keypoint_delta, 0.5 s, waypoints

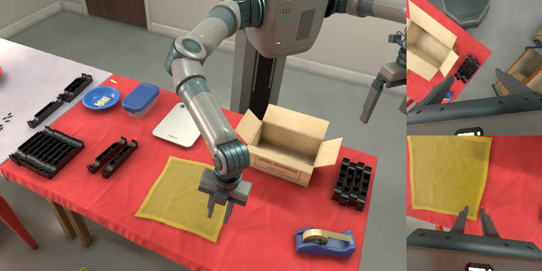R 47 839 540, -8 100 4, 94 9 -33, 36. L 532 631 752, 0 100 0, 95 0 31, 128. Camera 898, 0 69 72, 100 0 0

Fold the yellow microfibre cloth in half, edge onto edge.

R500547493501501499501500499 L500500500500500501500500501
